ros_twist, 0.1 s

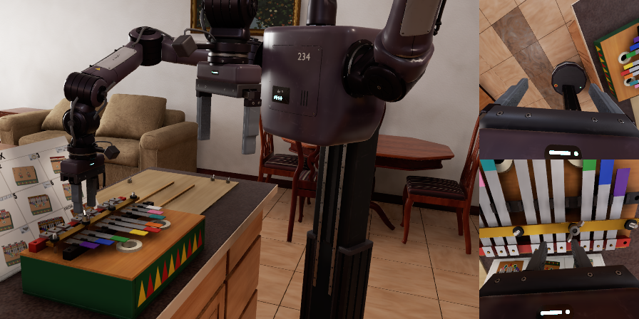R 544 -283 164, 0 1 -100, 83 56 0, 42. L 478 186 409, 0 0 -100, 0 -100 0, 110. Base. Camera 907 742 548, -62 -75 -24, -78 63 5

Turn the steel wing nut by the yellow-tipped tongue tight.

right_twist: {linear: {x: -0.083, y: 0.104, z: -0.006}, angular: {x: 0.01, y: -0.03, z: 0.27}}
right_gripper: {position: 0.042}
left_twist: {linear: {x: -0.005, y: -0.006, z: 0.003}, angular: {x: 0.00, y: 0.00, z: 0.00}}
left_gripper: {position: 0.110}
cmd_vel: {linear: {x: 0.000, y: 0.000}, angular: {z: 0.00}}
